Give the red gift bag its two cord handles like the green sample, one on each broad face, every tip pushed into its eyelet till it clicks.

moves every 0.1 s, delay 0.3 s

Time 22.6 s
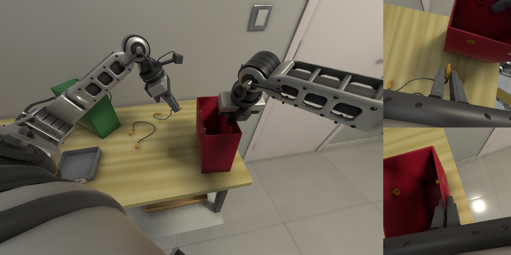C544 R535577343496591540600500509003e585526267 L492574354541591506513500401011e417558314 E533544

L510498475
L507501480499501500500
L506505482
L505506485
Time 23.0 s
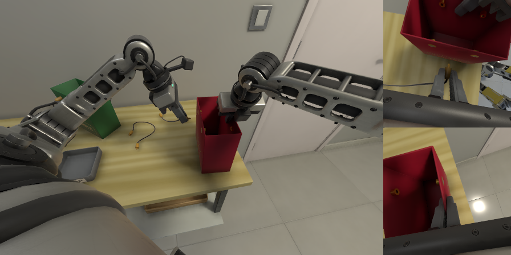C544 R534577343496591541600500509002e585526267 L499572337542591505510501401011e418560314 E533544

L506505488
L505504492
hold
hold
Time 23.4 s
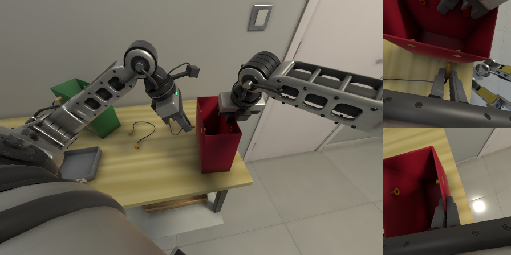C544 R534577343496591541600500509002e585526267 L502573329542591504509500400011e419562314 E533544

L500500500
hold
hold
hold
